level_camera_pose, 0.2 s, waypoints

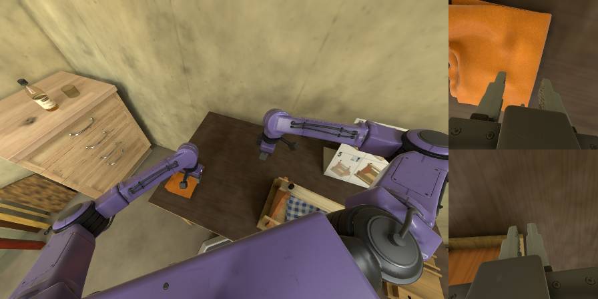R 175 560 363, 0 100 1, 37 -1 93, 14. L -149 669 305, -6 100 2, 94 6 -33, 48. Base. Head -17 55. Camera 712, 0 82 58, 100 0 0
R544640341500600501537499593014 L463667326494600502594506467048 B500500500 E500500

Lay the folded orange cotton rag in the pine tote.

L463673326494600502594506466048
